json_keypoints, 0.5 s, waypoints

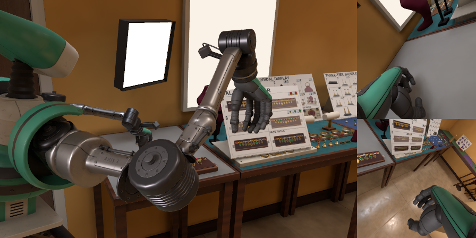R 420 -442 338, -19 0 -98, 98 0 -19, 36, tips 15 21 124, 21 72 125, 4 72 125, -12 73 122, -27 75 109. L 588 152 27, 6 2 -100, -88 -48 -6, 20, tips 17 -23 106, 17 -72 108, 7 -44 74, -10 -40 66, -21 -39 59. Base. Camera -219 -862 600, 67 67 -31, 71 -70 2
{"right": {"points": [441.9, -442.0, 456.1, 391.8, -442.4, 343.5, 447.3, -442.1, 333.0], "thumb": [15.5, 20.9, 124.1], "index": [21.1, 72.4, 125.5], "middle": [4.5, 72.2, 125.0], "ring": [-12.1, 72.9, 122.0], "little": [-27.2, 74.8, 109.4]}, "left": {"points": [581.2, 148.8, 147.2, 570.4, 142.2, 26.2, 605.6, 161.3, 28.7], "thumb": [17.0, -22.5, 106.5], "index": [16.7, -71.7, 107.9], "middle": [6.6, -43.6, 74.4], "ring": [-9.6, -40.1, 66.2], "little": [-21.3, -38.9, 59.2]}, "base": [0.0, 0.0, 0.000]}

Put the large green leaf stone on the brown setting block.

{"right": {"points": [441.8, -442.0, 455.5, 391.4, -442.5, 343.0, 447.3, -442.2, 332.3], "thumb": [15.4, 20.5, 124.0], "index": [20.9, 73.0, 125.2], "little": [-27.3, 74.9, 109.4]}, "left": {"points": [646.9, 292.2, 127.7, 638.4, 283.6, 6.6, 667.1, 311.7, 9.3], "thumb": [16.9, -22.3, 106.5], "index": [16.6, -71.9, 108.0], "middle": [6.6, -43.6, 74.5], "ring": [-9.6, -40.1, 66.4], "little": [-20.8, -39.0, 59.5]}, "base": [0.0, 0.3, 0.000]}
